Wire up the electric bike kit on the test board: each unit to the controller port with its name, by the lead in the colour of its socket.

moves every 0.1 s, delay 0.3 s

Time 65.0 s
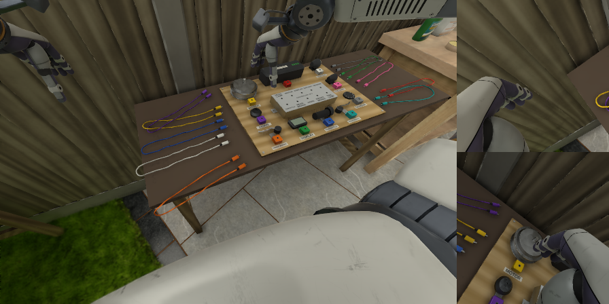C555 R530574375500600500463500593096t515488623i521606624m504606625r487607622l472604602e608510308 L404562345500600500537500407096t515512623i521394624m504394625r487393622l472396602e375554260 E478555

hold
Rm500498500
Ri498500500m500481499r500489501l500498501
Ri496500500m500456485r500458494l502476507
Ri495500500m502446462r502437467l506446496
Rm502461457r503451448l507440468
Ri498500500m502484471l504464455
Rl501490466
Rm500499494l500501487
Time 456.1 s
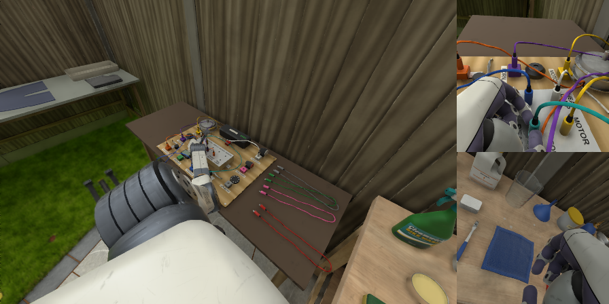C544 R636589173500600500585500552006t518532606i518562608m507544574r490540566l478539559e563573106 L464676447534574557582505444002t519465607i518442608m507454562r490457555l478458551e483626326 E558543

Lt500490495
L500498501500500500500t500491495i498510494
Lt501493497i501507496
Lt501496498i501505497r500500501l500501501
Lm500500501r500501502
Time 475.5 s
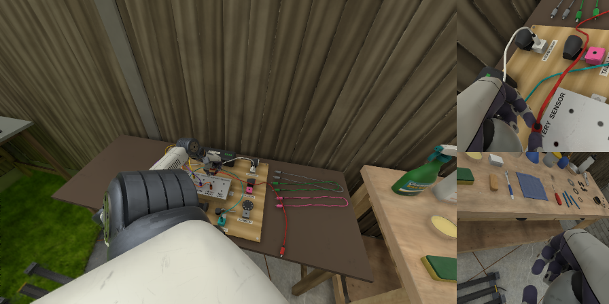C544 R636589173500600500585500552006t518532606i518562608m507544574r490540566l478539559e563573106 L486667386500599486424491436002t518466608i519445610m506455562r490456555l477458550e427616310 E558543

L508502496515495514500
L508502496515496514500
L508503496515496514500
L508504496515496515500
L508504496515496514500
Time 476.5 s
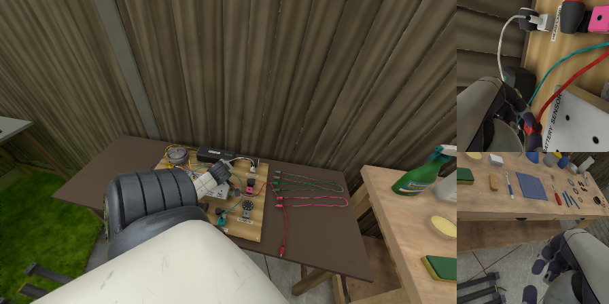C544 R636589173500600500585500552006t518532606i518562608m507544574r490540566l478539559e563573106 L492668384454583531438495422002t518466608i519445610m506455562r490456555l477458550e436627297 E558543

L504508498508498508500
L502511499504499505500
L500513500
L500512500
L500508500
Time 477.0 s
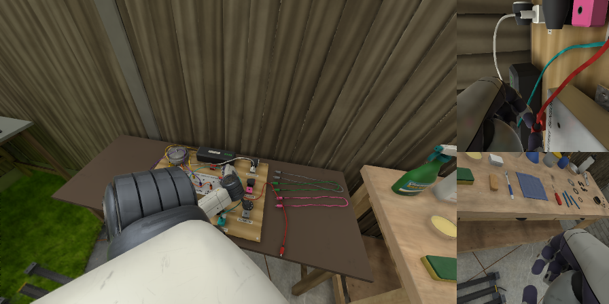C544 R636589173500600500585500552006t518532606i518562608m507544574r490540566l478539559e563573106 L494671383439567542443500418002t518467608i518445610m506455562r490456555l477458550e446632292 E558543

hold
hold
hold
L499500500t501491495i502510494
L499501500t501500500i500501500
L499501500t500502500i500498500
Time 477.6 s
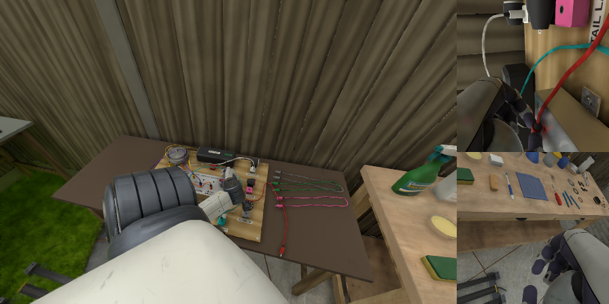C544 R636589173500600500585500552006t518532606i518562608m507544574r490540566l478539559e563573106 L494675383438566543443500418002t518467608i518445610m506455562r490456555l477458550e447633291 E558543

L499502500t500504500i499495500
L498503500t500507500i499490499m500501503r500501502l501501502
L497504501t499505499i499492498m500501506r501503504l500501502
L497504500t500499499i500497498m500500507r500502507l501501503
L497504500t500496499m500500506r500500504l501502506
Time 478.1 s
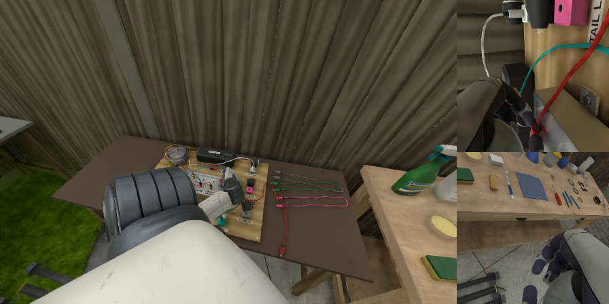C544 R636589173500600500585500552006t518532606i518562608m507544574r490540566l478539559e563573106 L494675383438566543443500418007t518470608i518441610m506455562r490456556l477458550e447633291 E558543

L497504500t500496500m500500506r500501506l501502507
L498505501t501494498i501507497m500501503r500501503l501501504
L498505500500499500500t501489495i502513494m500500498r500500499l501500499
L499504500t502487494i503514493m500500497r500500497
Lt501493497i501508497m500500497r500500497l501500497
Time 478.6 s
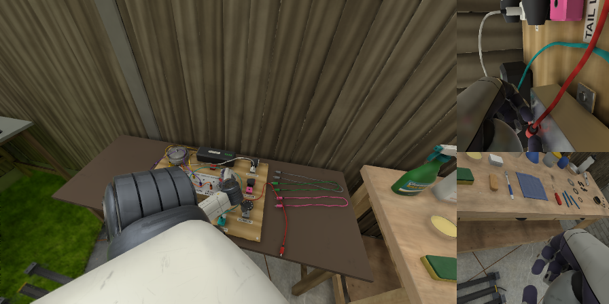C544 R636589173500600500585500552006t518532606i518562608m507544574r490540566l478539559e563573106 L493676384438566543443500418009t517470606i518436608m506456573r490459564l478461558e446633291 E558543

Lt501497499i501505499m500500497r500500497l501500498
Lt501502501i500501501m500500497l500500498
Lt501496498i501506498m500500497r500500497l500500498
Lt502485493i503515492r500499498l500499498
Lt504476485i505522484m500499498
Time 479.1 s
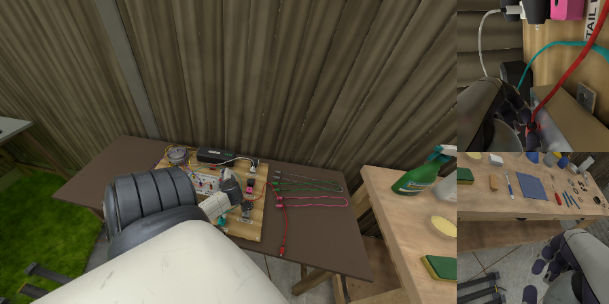C544 R636589173500600500585500552006t518532606i518562608m507544574r490540566l478539559e563573106 L493676384438566543444501417002t517465604i518441606m506456568r490459560l479461555e447633291 E558543

Lt504476484i506523483m500499498r500499499l500499499
L498502500t504473482i506526481m500499498r499499498l500499499
L498499500l500499498
L498494500m500500499r500499499
L499489500i506527479r500499499
L500483500t503478484i505525482m500499498r500499499
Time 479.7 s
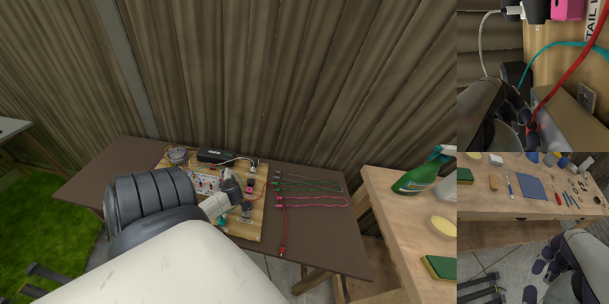C544 R636589173500600500585500552006t518532606i518562608m507544574r490540566l478539559e563573106 L493676384438566543444500417002t517465605i518441607m506455564r490458557l479459552e447633291 E558543

L501481500t503482487i505522485m500499498r500499498l500499499
L500484500t502485491i503518489m500499498l500499498
L500491500t501488493i503514491r500499499l500499499
hold
hold
